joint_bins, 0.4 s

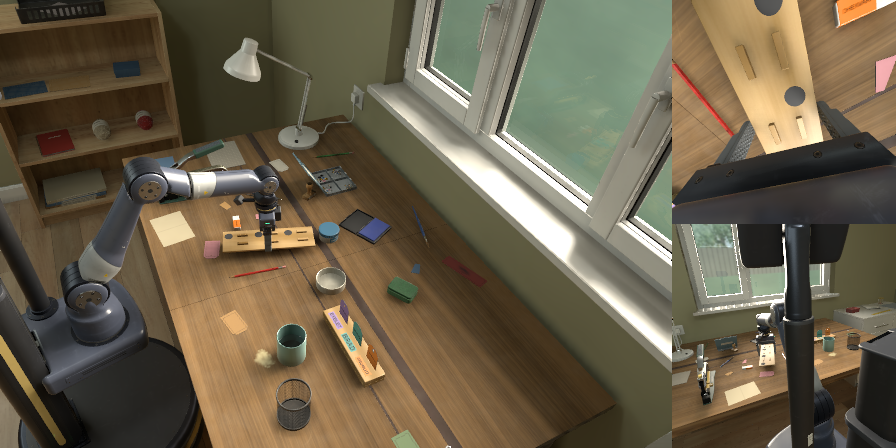R joints 10 41 61 -1 79 19, 591 -93 792, -1 -1 -100, 49 87 -1, 91. Torso joints 266. Base. Camera -30 -1145 1929, 49 57 -66, 79 -62 5

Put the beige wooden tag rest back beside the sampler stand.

136 95 158 128 131 120 188 128 128 128 128
